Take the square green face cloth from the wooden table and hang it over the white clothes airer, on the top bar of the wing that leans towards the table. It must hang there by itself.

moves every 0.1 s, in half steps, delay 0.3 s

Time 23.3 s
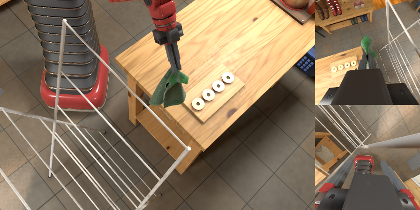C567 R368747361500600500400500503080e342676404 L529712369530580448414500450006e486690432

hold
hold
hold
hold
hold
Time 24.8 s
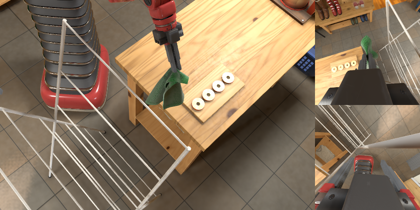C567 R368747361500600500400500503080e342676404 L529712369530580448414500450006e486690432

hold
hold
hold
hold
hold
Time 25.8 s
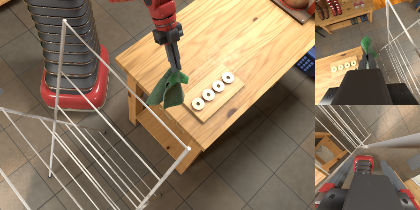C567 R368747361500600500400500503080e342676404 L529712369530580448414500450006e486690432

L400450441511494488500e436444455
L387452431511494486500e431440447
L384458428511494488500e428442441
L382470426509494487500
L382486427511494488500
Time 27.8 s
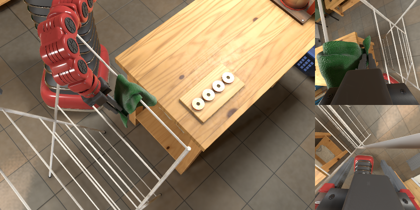C567 R368747361500600500400500503080e342676404 L483734341547588492424536445006e447678397

hold
hold
hold
L499498504
hold
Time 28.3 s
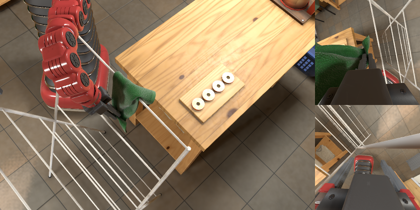C567 R368747361500600500400500503080e342676404 L481742340544590497424536446006e445681392

hold
hold
hold
hold
hold
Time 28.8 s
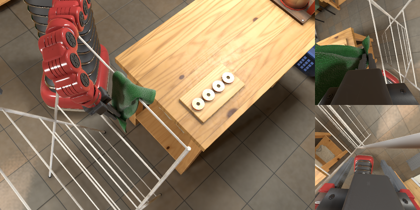C567 R368747361500600500400500503080e342676404 L481743340544590497424536446006e445682392

hold
hold
hold
hold
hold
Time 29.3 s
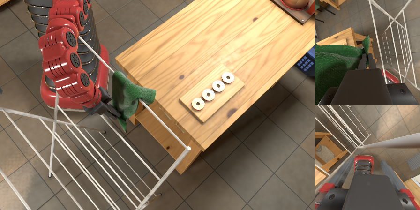C567 R368747361500600500400500503080e342676404 L481743340544590497424536446006e445682392

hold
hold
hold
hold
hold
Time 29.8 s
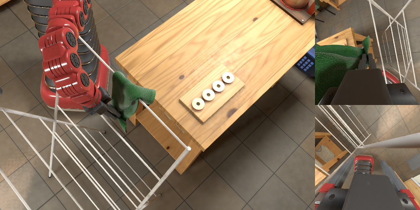C567 R368747361500600500400500503080e342676404 L481742340544590497424536446006e445682392

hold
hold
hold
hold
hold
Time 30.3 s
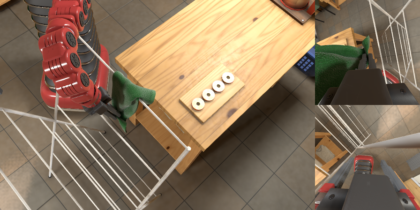C567 R368747361500600500400500503080e342676404 L481743340544590497424536446006e445682392

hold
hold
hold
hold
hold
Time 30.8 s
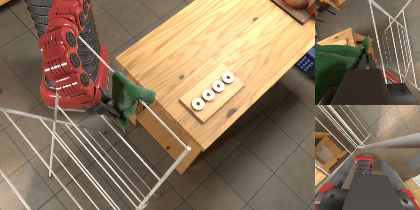C567 R368747361500600500400500503080e342676404 L481743340544590497424536446006e445682392

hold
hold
L499498504500498500528
hold
hold
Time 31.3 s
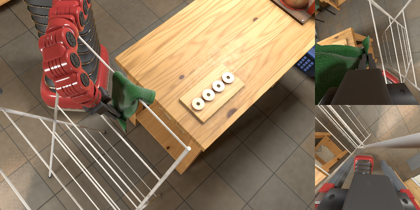C567 R368747361500600500400500503080e342676404 L481742340544590497424536446006e445682392

hold
hold
L499496506
L497492505
L491482506
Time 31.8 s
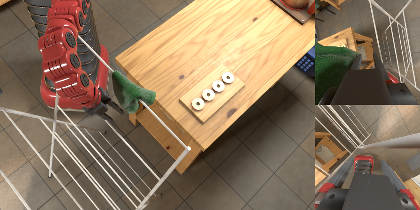C567 R368747361500600500400500503080e342676404 L481743340544590498424536445034e445681392

L485470505
L478456506
L470442506
L458430508
L448428504496504501500
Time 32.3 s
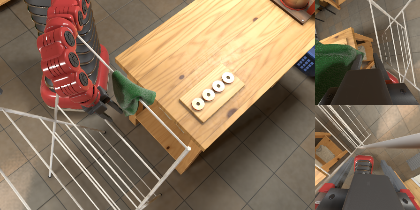C567 R368747361500600500400500503080e342676404 L480741340544590497424535445034e444680392

L442436496489512506500
Re501500496 L436452491482520511500e502514531
Re503498496 L431466488476526516500e509528538
Re503496496 L427474487474530517500e510530541
Re505496497 L423478487472530517500e512524543
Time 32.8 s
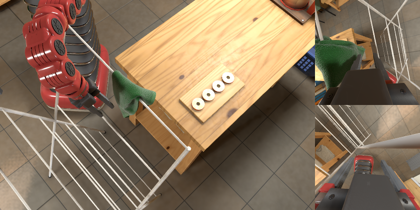C567 R368747361500600500400500503080e342676404 L472729340543590495423534446034e440674393

L425478485474528517500e513516539
L431482488476524516500
L449484492483518513500
L466490495488512508500
hold
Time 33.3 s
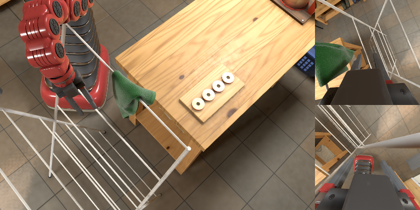C567 R368747361500600500400500503080e342675404 L459723337532591472412517457034e442679401

hold
hold
L499496504
hold
hold
